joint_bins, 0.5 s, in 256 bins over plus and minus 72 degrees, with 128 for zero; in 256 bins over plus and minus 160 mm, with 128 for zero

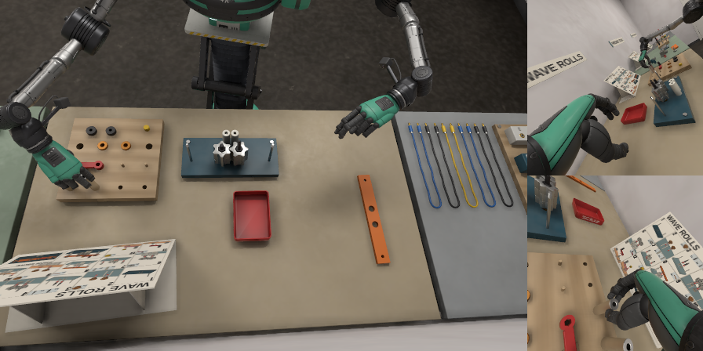R joints 54 31 -20 57 67 -82 -56, 614 -296 109, 0 0 -100, 57 82 0, 16, tips 15 29 125, 24 60 126, 7 61 126, -10 40 66, -22 39 59. L joints 128 111 -125 103 140 -58 -73, 403 400 215, 32 -38 -87, -55 67 -50, 53, tips 15 -13 124, 24 -81 126, 7 -80 126, -10 -40 66, -22 -39 60. Torso joints 321. Base. Camera 891 160 924, -41 3 -91, -13 99 9

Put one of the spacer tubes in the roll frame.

128 128 128 128 128 128 128 0 129 139 124 127 125 126 128 123 126 128 128 125 129 128 126 128 128 128 128 128 128 128 141 128 128 128 128 128 128 128 128 128 128 128 128 128 128 128 128 128 128 128
